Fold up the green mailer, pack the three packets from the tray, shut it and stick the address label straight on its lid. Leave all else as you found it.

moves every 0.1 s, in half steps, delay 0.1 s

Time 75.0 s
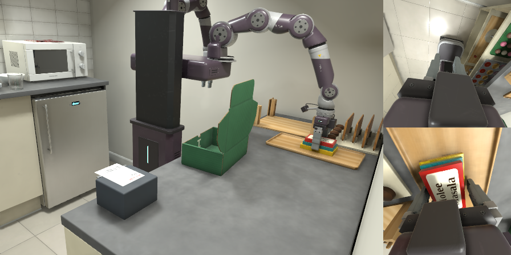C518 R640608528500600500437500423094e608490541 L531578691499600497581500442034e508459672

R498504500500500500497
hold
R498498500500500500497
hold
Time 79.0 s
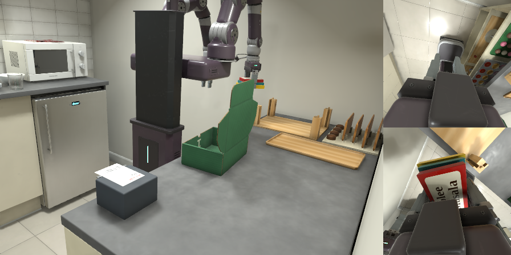C518 R584565633500600500518500402084e568443611 L531578691499600497581500442034e508458672

R498498500 B496501489
B492503478
B487505466
B483507454
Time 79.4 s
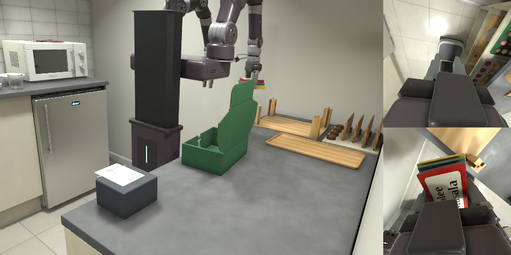C518 R585565629499600500515500401084e567443608 L533579689498600497579499439034e509458670

B480508444
B478509436
B475510429
B473511425
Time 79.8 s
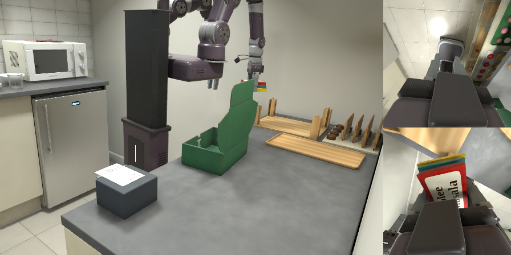C518 R582565609500600500499500400084e562443591 L540578676498600498569500428034e515458661

B472512422
B472512421
B473511422
B474511425
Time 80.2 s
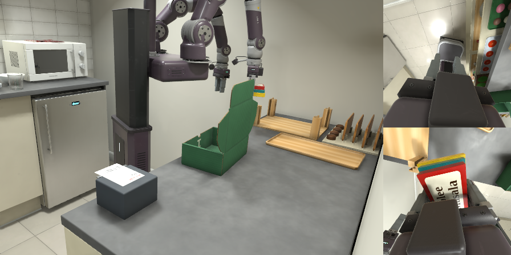C518 R574565581500600500477500403084e550443568 L548578656498600498551500414034e520458647

B475511428
B477509436
B480508444
B483507453
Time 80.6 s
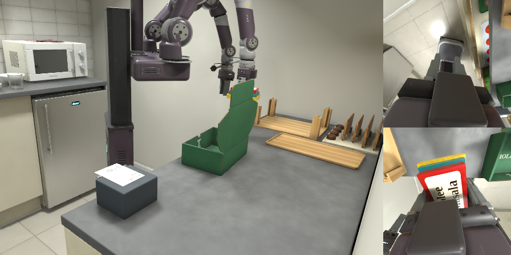C518 R559565555500600500455500411084e531443547 L552578634497600499529500404034e522459631

B487505464
R500498502498500500500 B491503475
B495502486
B498500493
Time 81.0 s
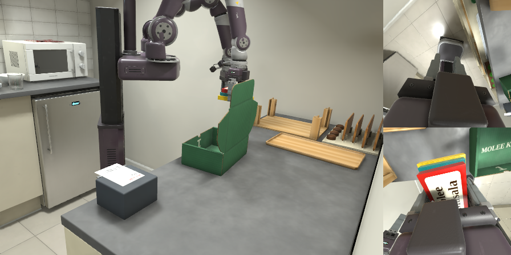C518 R551565546500600500447500415084e525443542 L551578626497600499520500402034e522459627

B498497489
B495495477
B492492464
B489490453
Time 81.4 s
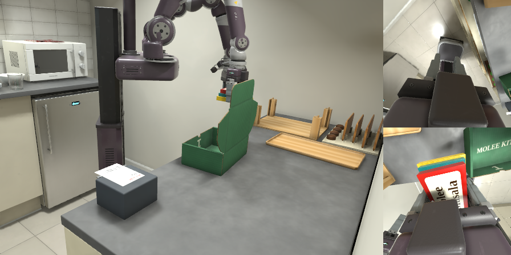C518 R548565540500600499442499418084e520443535 L553579619497600499515499401034e523458619

B487489444
B485488435
B483486429
B482485425
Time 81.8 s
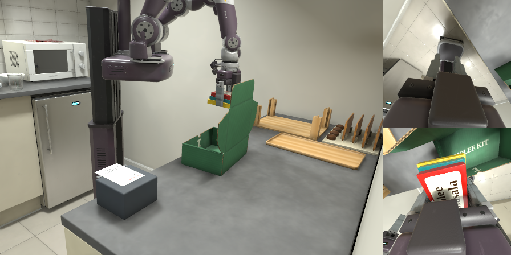C518 R535565517500600500429500430084e505443516 L553578594497600500497500400034e524458599

B482485422
B482484420
B482485422
B482485425
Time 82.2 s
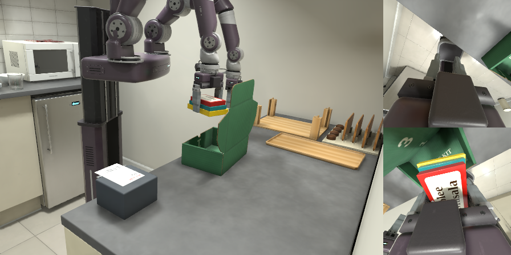C518 R512565491500600500415500448084e483443498 L548578562497600500474500403034e520458574

B483486429
B486488437
B488489445
B490491454
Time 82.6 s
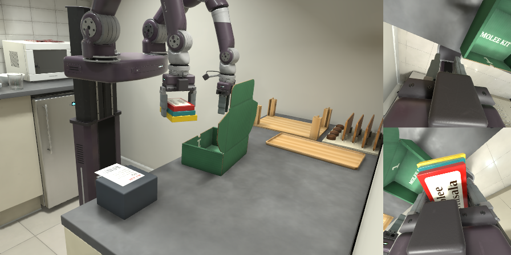C518 R490565476500600500407500464084e467443489 L538578539497600501457500409034e515458558

B492493465
B495495477
B497497489
hold
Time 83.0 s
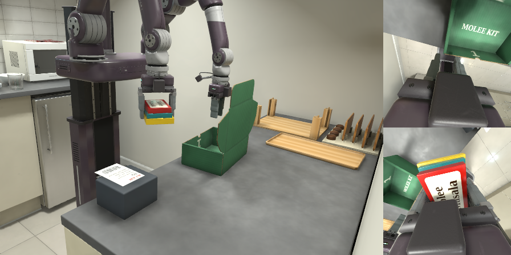C518 R475565468500600500403500475084e453443483 L530578525497600501447500415034e509459546

hold
hold
hold
hold
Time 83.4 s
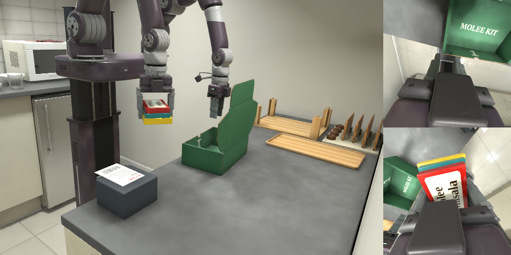C518 R476565468500600500403500475084e453443483 L530578526497600501447499415034e509458547

R529508519500514500500 L505494513491518488505
R562520535500528500500 L513492525479536475500
R571522541500530500500 L518492531478538470500
R558516534500524498500 L516492528487530475500
